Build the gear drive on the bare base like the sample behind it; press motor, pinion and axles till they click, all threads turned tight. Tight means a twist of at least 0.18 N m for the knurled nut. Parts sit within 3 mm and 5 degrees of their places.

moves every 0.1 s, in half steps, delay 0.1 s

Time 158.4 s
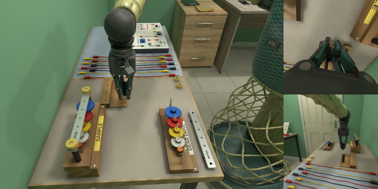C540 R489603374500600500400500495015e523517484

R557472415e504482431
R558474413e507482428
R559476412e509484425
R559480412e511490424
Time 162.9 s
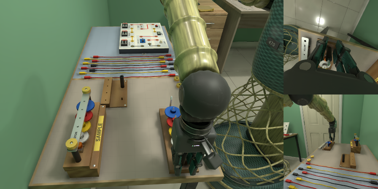C540 R529612314500600500400500495026e532522431

R500486500
R502468501
R502440501e504472508
R500422500e505466509
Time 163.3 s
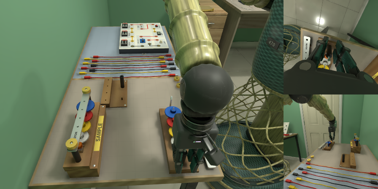C540 R529605314500600500400500495026e532519432

R499418502e508458512
R496426507e506462515
R486448530e496472533
R474470554500500500503e487480554
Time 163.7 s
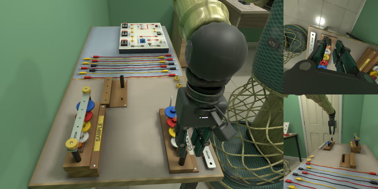C540 R527590317500600500400500495026e533510436

R464488576e481486574
R456498588e477492585
R454506594e478498590
R454510594e482500589
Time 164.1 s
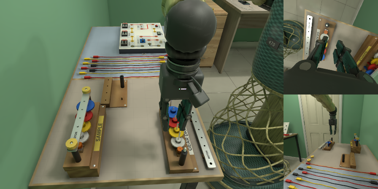C540 R519589336500600499400500495029e528508454

R454512594e484504585
R455510593e487506585
R454512594e490506585
R453514593e494506583
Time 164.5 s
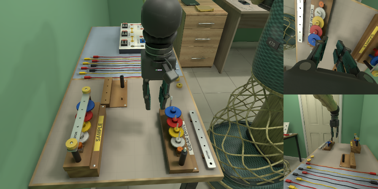C540 R508591356500600499400500495029e526509474

R453516593e497508580
R457516591e500510580
R457514591e502510579
R455516593e505510576
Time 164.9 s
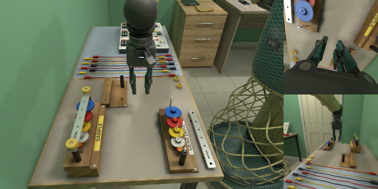C540 R498595377500600499400500495029e525512492

R454516591e506514575
R454516591e509514574
R457516591e510514570
R459518585e511514563
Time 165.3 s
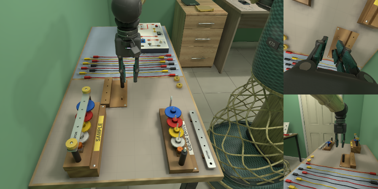C540 R488599398500600499400500495029e527515509

R465516572e511512553
R472514557e508512540
R484512536
R492512519
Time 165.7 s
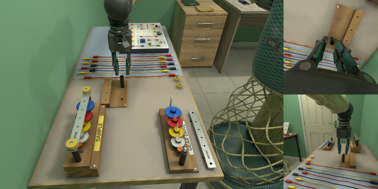C540 R482602410500600499400500495029e529517519

R498508506
R499504502
hold
R501500498
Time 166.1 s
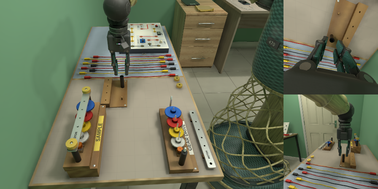C540 R481603412500600500400500495029e529518519

hold
hold
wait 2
R500514500
R500530500
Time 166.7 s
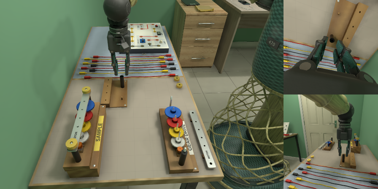C540 R481603411500600500400500495029e529518519

R500548500e492524494
R500554497e491530492
R501546498e494524498
R500528500e497514500
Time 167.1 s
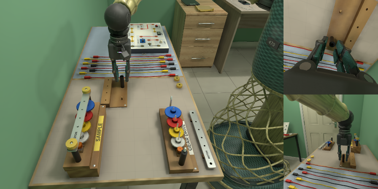C540 R481614411500600500400500495029e527523518

R500512500
R500504500
hold
R501500498500500500471
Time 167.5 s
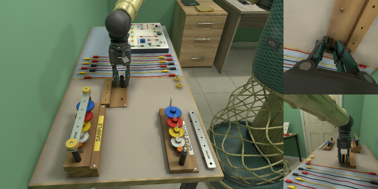C540 R481617411500600500400500495029e527524518

hold
hold
hold
hold
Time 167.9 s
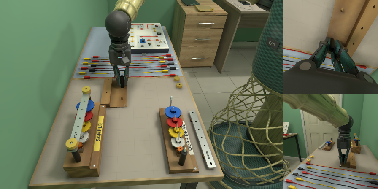C540 R481617411500600500400500495015e527524517

hold
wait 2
R502484501
R504468498
R517446485e505472497
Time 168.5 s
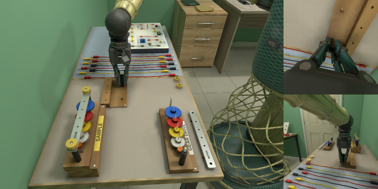C540 R481613411500600500400500495015e528522518

R532432470e504466488
R552436452e502466478
R566446438e499466466
R573458433e499468458
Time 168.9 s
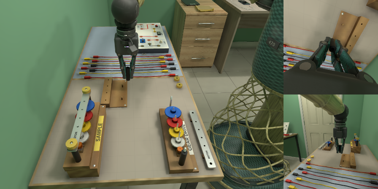C540 R492600401500600500400500495015e528514513

R575466430e497472453
R575472430e496474451
R578478430e496476445
R578482430e497480441
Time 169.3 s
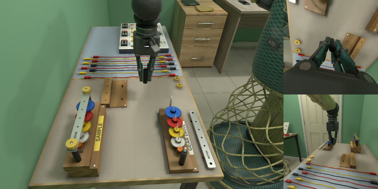C540 R509594386500600500400500495015e528508502

R575484430e498480442
R564490441e497488446
R551496454e499492458
R535502469e498498470
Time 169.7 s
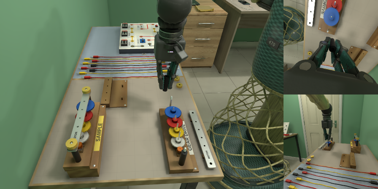C540 R523591373500600500400500495015e527505490

R521502481
R509502492
R501504498
hold
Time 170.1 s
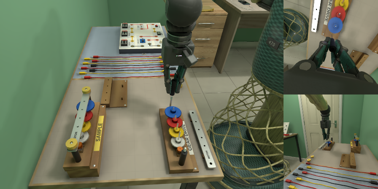C540 R526592371500600500400500495015e527505488

R500500500
hold
hold
R500504500
R500508500
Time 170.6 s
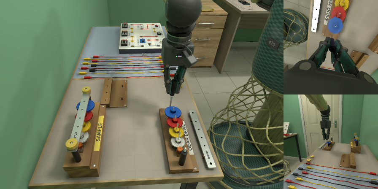C540 R526593371500600500400500495015e527505488

R500510500
R500508500
R500506500
R500506500
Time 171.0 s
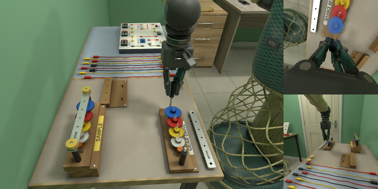C540 R526594371500600500400500495015e527505488

hold
hold
hold
R500510500
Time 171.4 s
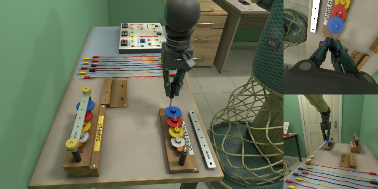C540 R526595371500600500400500495015e527506487

R500522500e495514496
R500530500502500501500e494518495
R500534500e494518495
R500550500
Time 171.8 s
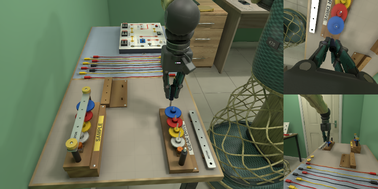C540 R526598371499600499400499495016e526508487

R500562500
R500548500
R500532500e494518495
R500526500
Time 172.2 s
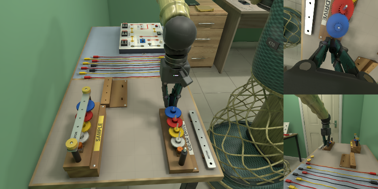C540 R526609371500600500400500495015e524513485

R498520499
R500510500
R500504500500500500511
hold
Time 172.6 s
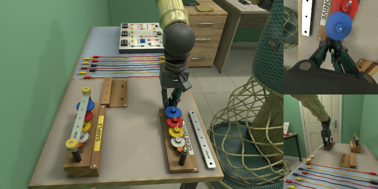C540 R526612371500600500400500495015e524514484

hold
hold
hold
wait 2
R500484500
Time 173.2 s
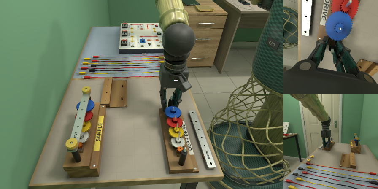C540 R526612371500600500400500495026e524514484

R500466500
R503442500e507476514
R503428500e510472513
R501432498e511468509
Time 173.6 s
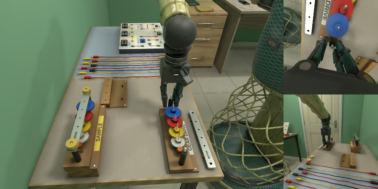C540 R526603371500600500400500495026e526509487

R506446492500500500508e510472500
R523466472e506480477
R543484450e502488453
R558506432e501494429
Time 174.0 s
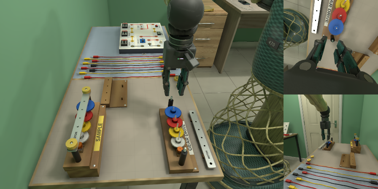C540 R529593367500600500400500495034e527504482

R566522425e501502416
R566536425e501512413
R560546433e502520419
R543554450e499526438
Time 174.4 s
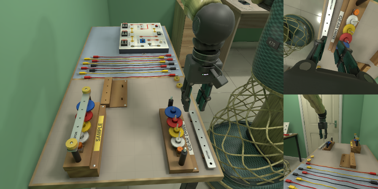C540 R543598351500600501400500495034e528506463

R527554470e497526459
R512540489e497518482
R503526497e497514495
R500514500
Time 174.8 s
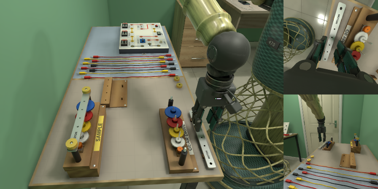C540 R548608345500600501400500495034e527511457

R500508500
hold
hold
hold
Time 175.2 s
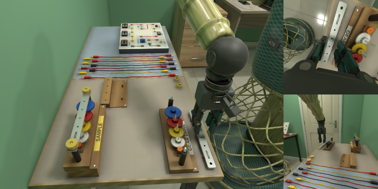C540 R548610345500600500400500495034e527511456

R500510500
R500524500
R500536500
R500540500e494526495
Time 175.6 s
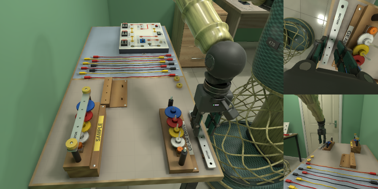C540 R548615345500600500400500495034e527513455

R499534502
R499522502
R500510500
hold
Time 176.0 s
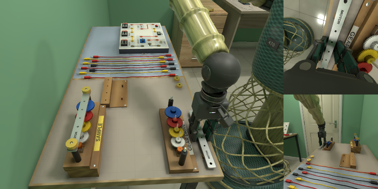C540 R548620345500600500400500495034e526517455

hold
R501500498500500500466
hold
hold
hold
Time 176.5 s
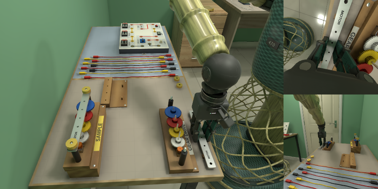C540 R548620345500600500400500495021e526517454

hold
hold
R500484500
R497464500
R487434500e503474518
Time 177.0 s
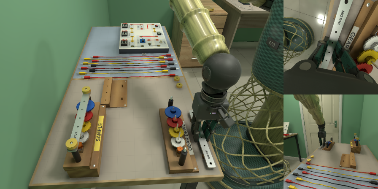C540 R548618345500600500400500495021e526514455

R474412500e505466525
R453410498e506466528
R437422498e505474522
R431446496500500500500e501488514
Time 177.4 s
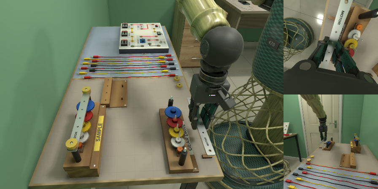C540 R541600345500600500400500495021e528508460

R434470495e499500507
R451490496
R473502498
R490508500
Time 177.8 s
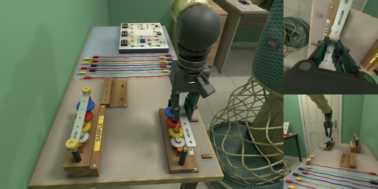C540 R528594344500600500400500495021e527508461

R498508499
R501508498
hold
R500502500
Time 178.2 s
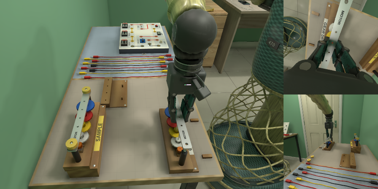C540 R527596344500600500400500495021e527509461

hold
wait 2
R500504503
R500508503500498500500
R500508503
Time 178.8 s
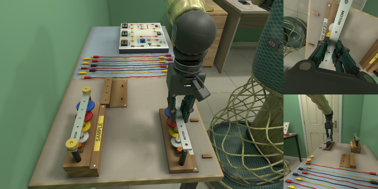C540 R527597344500600500400500494021e527509461

R500506500
R500506500
R500506500
hold
